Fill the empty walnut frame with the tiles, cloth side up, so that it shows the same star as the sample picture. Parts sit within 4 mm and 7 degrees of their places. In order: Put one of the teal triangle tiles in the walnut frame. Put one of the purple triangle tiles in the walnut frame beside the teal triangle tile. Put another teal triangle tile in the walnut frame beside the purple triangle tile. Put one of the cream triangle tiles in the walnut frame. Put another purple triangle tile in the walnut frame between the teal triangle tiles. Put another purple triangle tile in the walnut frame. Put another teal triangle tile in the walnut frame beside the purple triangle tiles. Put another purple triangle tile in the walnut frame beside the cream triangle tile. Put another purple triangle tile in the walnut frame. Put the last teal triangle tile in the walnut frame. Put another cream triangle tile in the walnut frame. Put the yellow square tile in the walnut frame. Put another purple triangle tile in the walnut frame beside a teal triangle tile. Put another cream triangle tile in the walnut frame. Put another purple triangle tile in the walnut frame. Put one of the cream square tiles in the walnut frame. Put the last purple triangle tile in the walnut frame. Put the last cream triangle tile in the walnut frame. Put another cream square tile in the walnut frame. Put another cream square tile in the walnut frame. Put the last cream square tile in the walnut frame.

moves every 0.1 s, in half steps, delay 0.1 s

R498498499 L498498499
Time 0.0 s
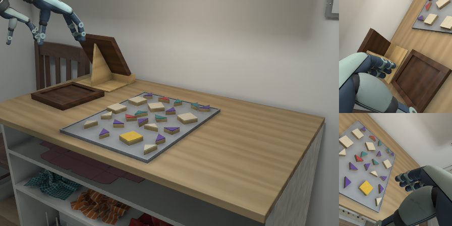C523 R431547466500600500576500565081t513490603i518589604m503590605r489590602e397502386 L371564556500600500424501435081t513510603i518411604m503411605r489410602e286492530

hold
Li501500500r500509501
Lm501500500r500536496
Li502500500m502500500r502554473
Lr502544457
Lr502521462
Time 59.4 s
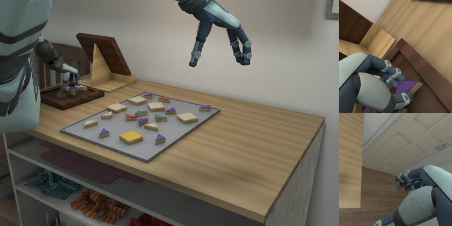C523 R522547414500600500596500529081t513490603i518589604m503590605r489590602e459502354 L402618583502600499437500422017t513477604i520447605m505446605r492465551e399509554

L499514498
L499512498
L499508498t500496499i500502500
Lt500499500i500501500m500501500
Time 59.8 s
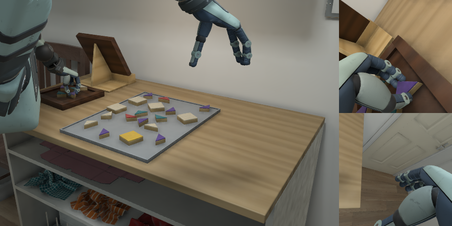C523 R522547414500600500596500529081t513490603i518589604m503590605r489590602e459502354 L402621583502600499437500422017t513477604i520447605m505446605r492465551e398511556

L499500496t500501500i500499500m500499500
hold
Lt500501500i500499500m500499500
Lt500501500i500499500m500498500
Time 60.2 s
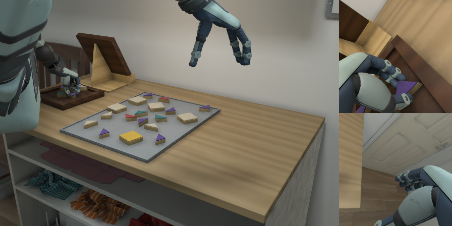C523 R522547414500600500596500529081t513490603i518589604m503590605r489590602e459502354 L402622583502600499437500422020t512478605i520446606m505445606r492465551e397512557

Lt500503500i500497500m500496500
Lt500504500i500496500m500496500
Lt500503500i500495500m500497500r500500502
Lt500501500r500501503
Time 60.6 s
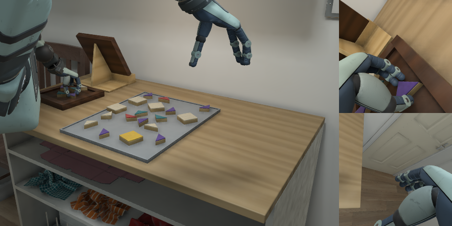C523 R522547414500600500596500529081t513490603i518589604m503590605r489590602e459502354 L402622583502600499437500422025t512480605i520444606m505442606r492465551e397512557

Lr500501503
Lr500501502
Lr500500502
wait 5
L501498498
hold
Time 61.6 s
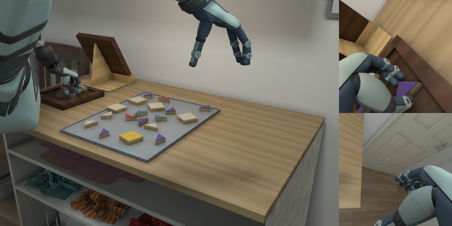C523 R522547414500600500596500529081t513490603i518589604m503590605r489590602e459502354 L402622583502600499437500422029t512482605i520440606m505441606r492466556e397512557

hold
hold
L499492498
L499484498
L499476498
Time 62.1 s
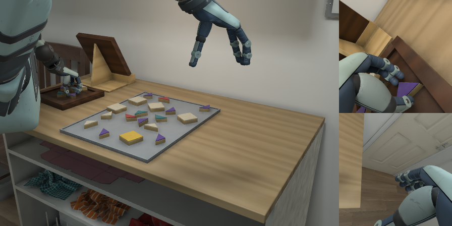C523 R522547414500600500596500529081t513490603i518589604m503590605r489590602e459502354 L402621582502600499437500422029t512481605i520440606m505441606r492466556e398511556

L502470499t500501500i500499500m500499500
L525468499500492500500t500504500i500496500m500495500
L551470502500484500500
L580478504502480501500
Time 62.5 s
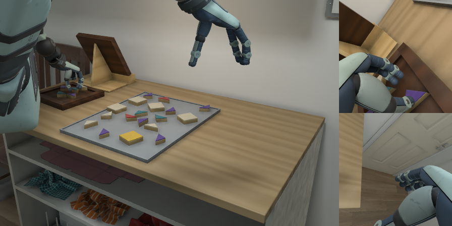C523 R521547414500600500596500529081t513490603i518589604m503590605r489590602e459502354 L404616583502600499439500421031t512482605i520439606m505439606r492466556e402506552

L598484505501478502500
L605490505501478502500
L607494505500480500500
L607498505501480498500
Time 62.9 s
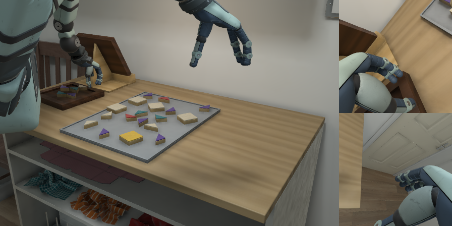C523 R522547414500600500596500529081t513490603i518589604m503590605r489590602e459502354 L427613584500600499453500412037t512485605i520436606m505436606r492466556e423503539

L606500507501480498500
L606502507500480500500
L608502508500480500500
L608504508502480501500
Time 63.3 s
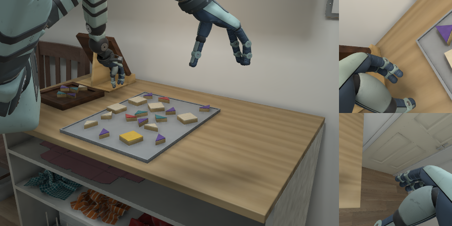C523 R522547414500600500596500529081t513490603i518589604m503590605r489590602e459502354 L450613585500600499466499406037t512485605i520436606m505436606r492466556e441508524

L606508507502480501500
L600512506500480500500
L590514507501480498500
L567516505501482498500
